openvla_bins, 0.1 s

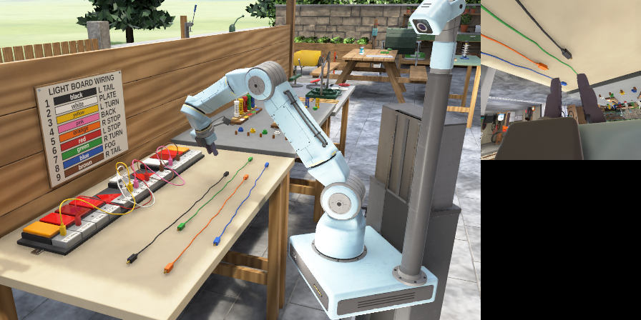R -97 -30 1592, 31 76 58, -69 -23 68, 22. Base. Camera 1460, 0 -94 -33

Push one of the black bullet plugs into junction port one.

134 134 129 139 118 114 77 128 128 128
